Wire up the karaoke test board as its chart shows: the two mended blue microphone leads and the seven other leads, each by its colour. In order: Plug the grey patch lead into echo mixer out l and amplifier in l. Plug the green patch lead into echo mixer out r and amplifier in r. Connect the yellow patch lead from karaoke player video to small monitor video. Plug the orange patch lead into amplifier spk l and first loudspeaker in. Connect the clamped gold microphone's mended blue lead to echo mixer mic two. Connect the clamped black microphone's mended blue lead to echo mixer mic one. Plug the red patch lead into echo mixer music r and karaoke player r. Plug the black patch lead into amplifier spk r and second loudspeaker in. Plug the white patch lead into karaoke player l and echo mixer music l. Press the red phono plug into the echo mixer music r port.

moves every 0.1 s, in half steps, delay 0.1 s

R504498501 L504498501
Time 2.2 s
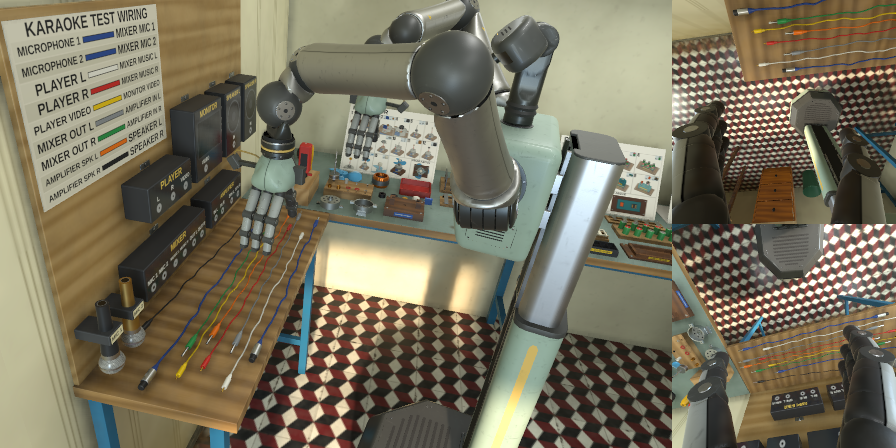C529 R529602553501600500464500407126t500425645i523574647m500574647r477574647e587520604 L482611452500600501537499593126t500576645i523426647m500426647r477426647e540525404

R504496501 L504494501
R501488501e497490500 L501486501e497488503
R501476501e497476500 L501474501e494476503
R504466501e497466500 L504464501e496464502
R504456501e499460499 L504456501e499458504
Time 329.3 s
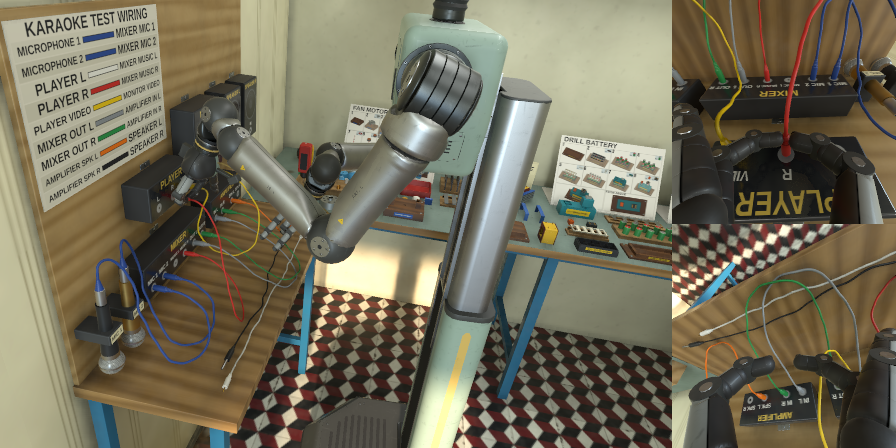C529 R484666542465591520449500414018t500481629i523600631m500517630r477602629e561621594 L423630505463593506473495404003t500514628i523403634m500492629r477399631e510619456

L499498499i500505503m500522483r500506505
L497496500t500485490i500505504r500506505
L493494502t500483490i500507504m500524482r500507505
L490494502i500507504r500507505
L486494503t500484490
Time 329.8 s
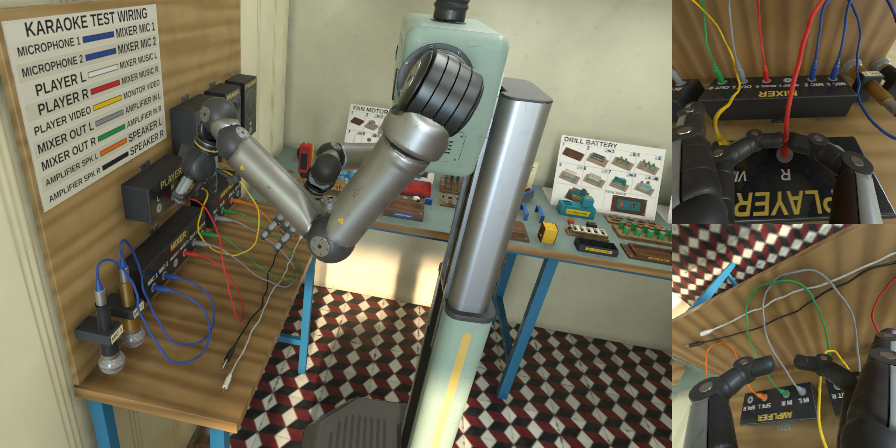C529 R484666542465591520449500414018t500481629i523600631m500517630r477602629e561621594 L423630504463593505473495404001t500512627i523411640m500492629r477409638e509619457

L483496504i500506503r500504502
L480496504i500506503r500502501
L483496504i500506503m500525481r500502501
Lt500484490i500505502m500526481r500504502
hold
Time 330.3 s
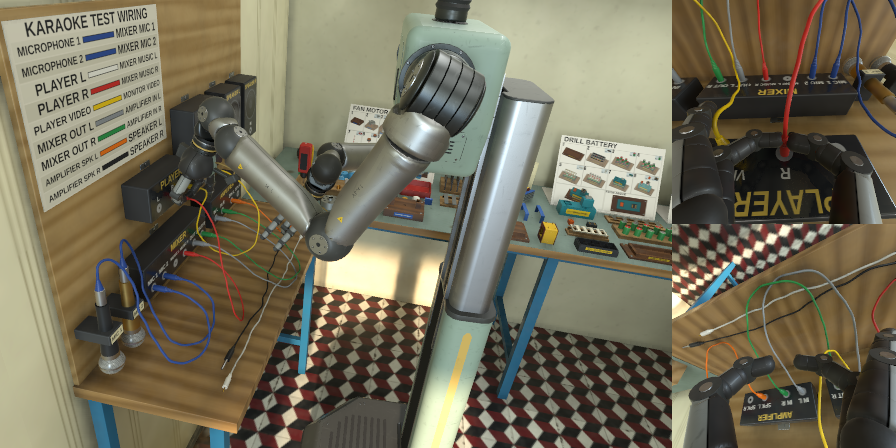C529 R485666542465591520449500414018t500481629i523600631m500517630r477602629e561621594 L422630505463593505473495404001t500511627i523420644m500492629r477414641e508618457

hold
R502502507500504500500t500499500m500501500 L489496503r500503501
R508504518500508500500 L493496502m500525481
R515508528500514500500 L499498501t500489493i500494497m500518487r500496498
R523510537499520501500 L501498501t500499499i500483491m500503497r500486492
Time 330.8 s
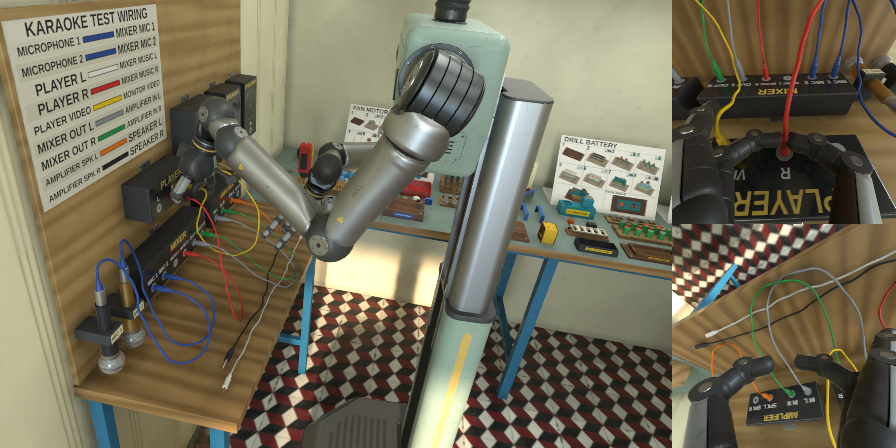C529 R486666545466591522446500416020t500481629i523600631m500518631r477602629e562620595 L422630505463593506473495404001t500511627i523422645m500492629r477419644e508618457

R529512548500524503500 Lt500507502i500481488m500492501r500483489
R535514557500528503500 Lt500508502i500485490m500490501r500484488
R539516563499532501500 Lt500508502i500489492m500490502r500491492
R540516566500534500500 L504496498t500502501m500497501r500494495
R538514568501536501500 L511488497t500502500m500498500
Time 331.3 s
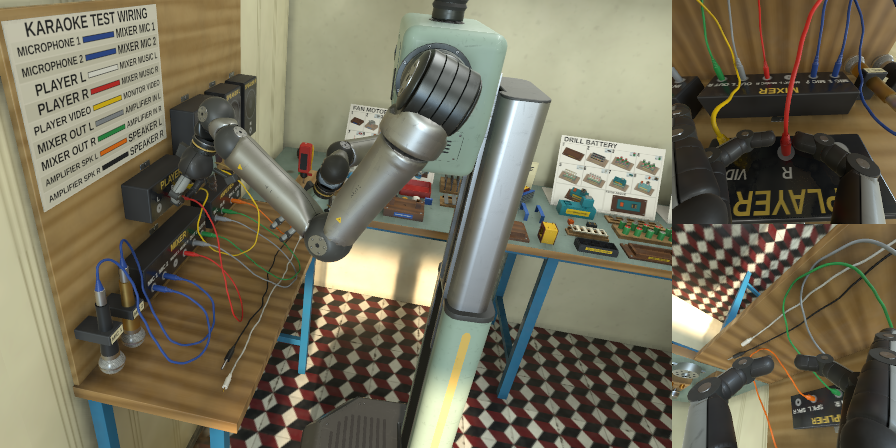C529 R494670560471591530425498433020t500480629i523600631m500518631r477602629e568614606 L422630505463593506473495404019t500519629i523399630m500482630r477399631e508618457

R535514568500536503500 L520480494r500499499
R533516568500536503500 L535478491501500501500
R531518569500536503500 L553484489502500504500
R531516569500534503500 L573502486500500508500
R530514568501534501500 L587520479502500513500
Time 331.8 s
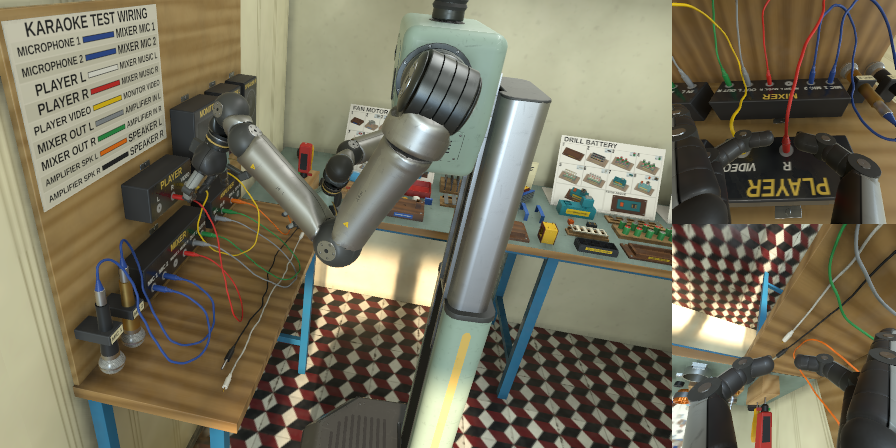C529 R504675580481591538407496463020t500480629i523600631m500518631r477602629e577605615 L431626504461592507473495404020t500520629i523398630m500482630r477398629e513620456

R528514567501534501500 L594530475503496514500
R525516567500536503500 L595536471503490511500
R524516568500536503500 L583538465503478508500
R524516571500534503500 L572540460504468504500
R523516570501534501500 L556538459504466501500
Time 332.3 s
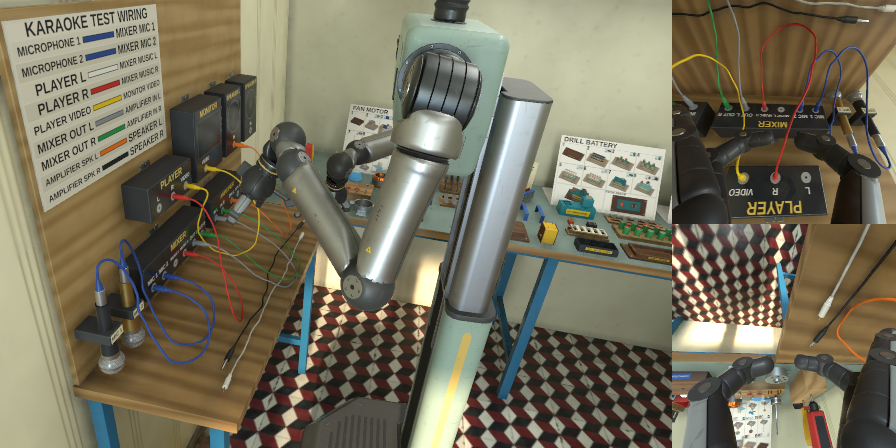C529 R511680600494590542400495496020t500480629i523600631m500518631r477602629e591602612 L455635496450586503486495401020t500520629i523398630m500482630r477398629e526625429

R521516571501536501500 L549536461504464498500
R519516574500534503500 L544534461504464498500
R509518570500532503500 L542532463504464498500
R474526555501526501500 L540532463504464498500
R435532538501516501500 L534534463503464500500
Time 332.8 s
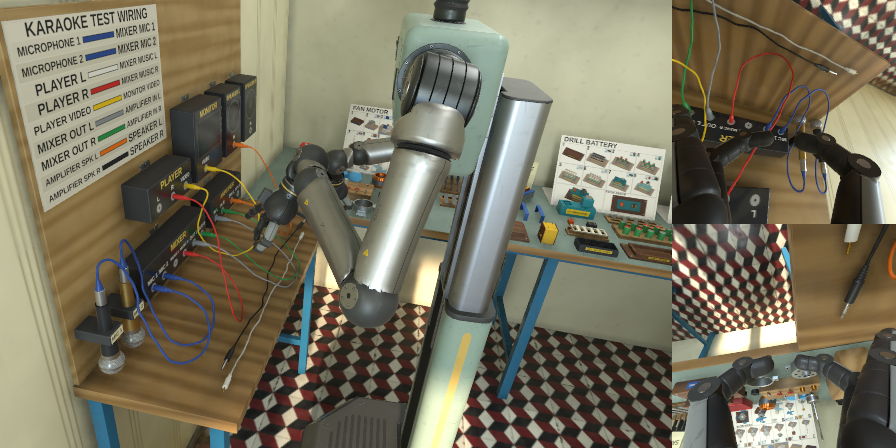C529 R515686620506591542404494528020t500480629i523600631m500518631r477602629e598608598 L468645485452587489520499402020t500520629i523398630m500482630r477398629e525620412

R417530516501506501500 L527534465503464500500
R419528496 L526534466504464498500
R433524487 L527534465504464498500
R448520485 L527532465503464500500
R465514484 L526532466504464501500
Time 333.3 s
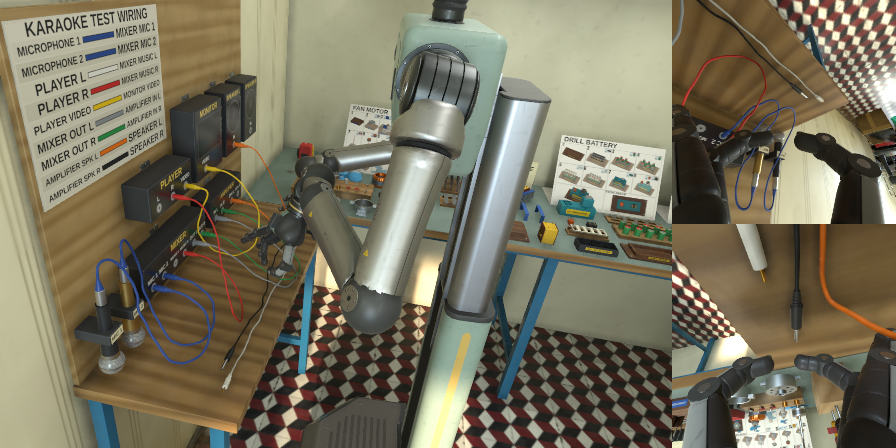C529 R495695622508590542406494532020t500480629i523600631m500518631r477602629e577616599 L475655476458588477553502415020t500520629i523398630m500482630r477398629e526617405

R475508488 L523532467504464501500
R487504493 L521532465504464498500
L518534465504464498500
L517534467503464500500
L517532467503464500500
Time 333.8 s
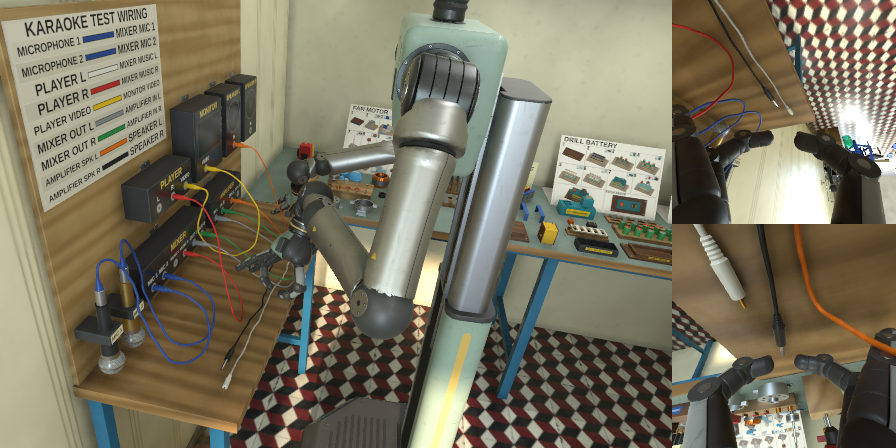C529 R490697620508590542406493532020t500480629i523600631m500518631r477602629e570617600 L481664466468589467579505439020t500520629i523398630m500482630r477398629e530616401

L516532468504466501500
L513534468504466501500
L511534467503464500500
L507532469503464500500
L489532474504466501500
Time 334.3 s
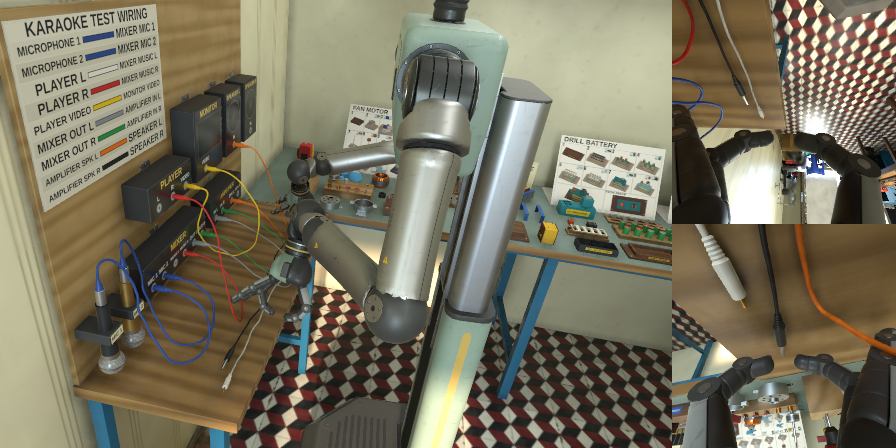C529 R490697620508590542405493532020t500480629i523600631m500518631r477602629e570617600 L484674457481590461595506469020t500520629i523398630m500482630r477398629e535616399

L467534480504468501500
L433526493503478500500
L410518509
L410526515500498500500
L423538513
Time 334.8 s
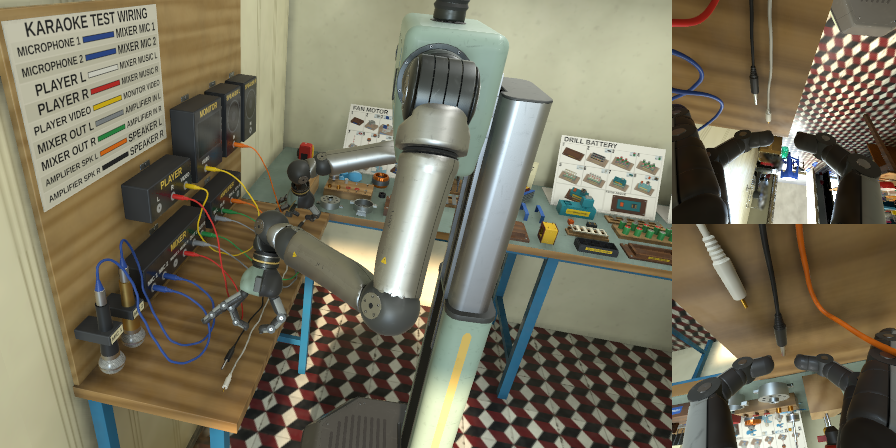C529 R490697620508590542405493532020t500480629i523600631m500518631r477602629e570617600 L468682455490591460599506489020t500520629i523398630m500482630r477398629e534620409

L449546508
L473552503
L490544499
L497528500
L500514500
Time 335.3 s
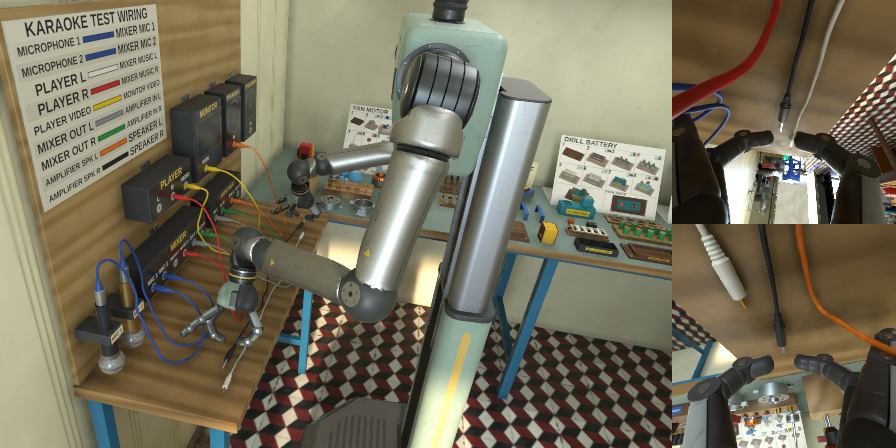C529 R490697620508590542405493532020t500480629i523600631m500518631r477602629e571617600 L458694457490591460599506489020t500520629i523398630m500482630r477398629e526622418

Li500498498
hold
hold
hold
R501504490 L499506501501502501500
R498512482 L496516504500506500500
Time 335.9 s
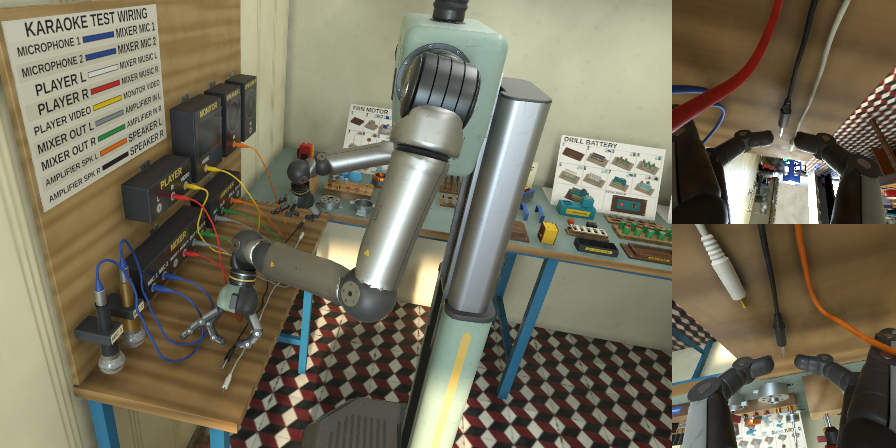C529 R490697620508590542406493532020t500480629i523600631m500518631r477602629e571617600 L457695457489591460599507489021t500520629i523398630m500482630r477398629e526622418

R495520476 L493524507500508500500
R493524475 L492528509500508500500
R495522482 L496524504500506500500i500498498
R498520490 L501518501500504500500
R500516494 L503514500i500498497
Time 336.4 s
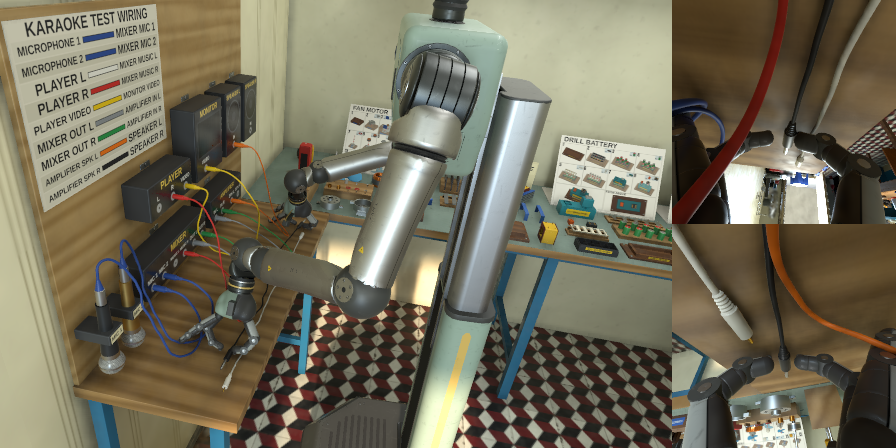C529 R488703614508590542405493532020t500480629i523600631m500518631r477602629e567617600 L455702459487591461598507483021t500520629i523398630m500482630r477398629e524622420

R503512497 L501512499
Ri500502498 L500510500i500498497
R500510497t500502502m500497500 L500508500t500497501i500499499m500503500
Rt500503502m500495500 Lt500496501m500505500
Rm500495500 Li500500499
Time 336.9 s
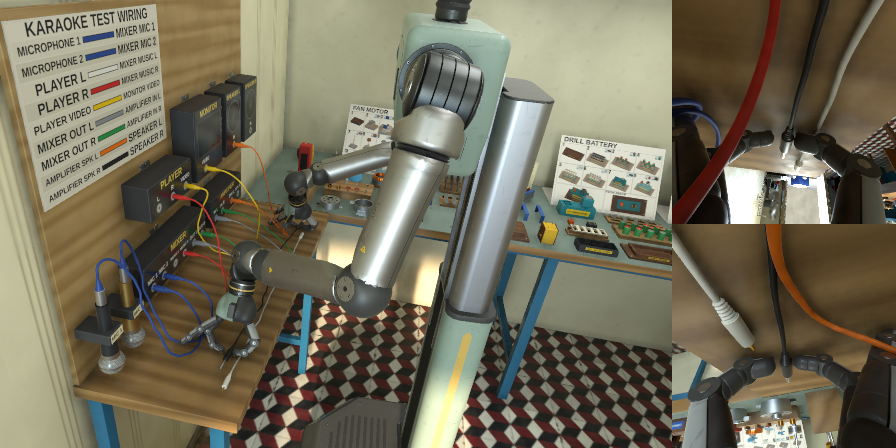C529 R489704614508590542405493532017t500482627i523601631m500517631r477602629e566617600 L456703459487591461598507482018t500519628i523398629m500483630r477398629e523622421

Rm500495500 Lm500505500
Rt500502502m500495500 Lt500497501m500505500
Rm500499500 Lm500505500
Rt500501500i500501499m500494497r500499501 Lt500502501i500499499m500501500
Rt500508497i500499501m500483490r500495504 Lt500494498i500501501m500511494r500503503
